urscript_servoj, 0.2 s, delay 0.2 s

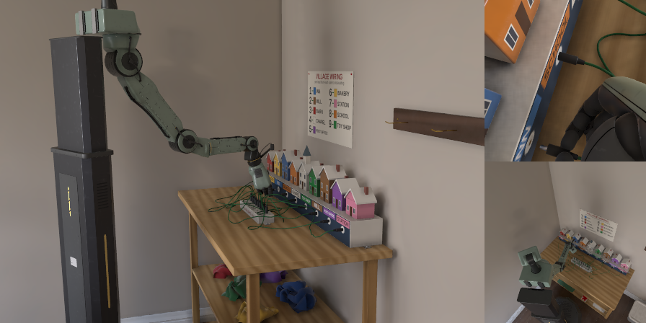R joints 10 32 57 -7 -72 129, 766 -131 43, 65 28 -70, -42 -64 -64, 0, tips 22 42 129, 25 66 131, 8 54 75, -13 52 67. Torso joints 734. Base. Camera -1096 -1793 613, 70 69 -17, 70 -71 -2
servoj([0.1769, 0.5515, 1.0004, -0.1157, -1.2579, 2.2512])
rq_move(255)
set_thumb([0.022, 0.042, 0.129])
set_index([0.025, 0.066, 0.131])
set_middle([0.008, 0.054, 0.075])
set_ring([-0.013, 0.052, 0.067])
set_torso([0.734])
set_base([0.000, 0.000, 0.0000])

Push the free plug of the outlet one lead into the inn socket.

servoj([0.1754, 0.5642, 0.9743, -0.1218, -1.2473, 2.2722])
set_thumb([0.024, 0.053, 0.124])
set_index([0.027, 0.056, 0.125])
set_middle([0.008, 0.054, 0.076])
set_torso([0.735])
set_base([0.000, 0.000, 0.0001])
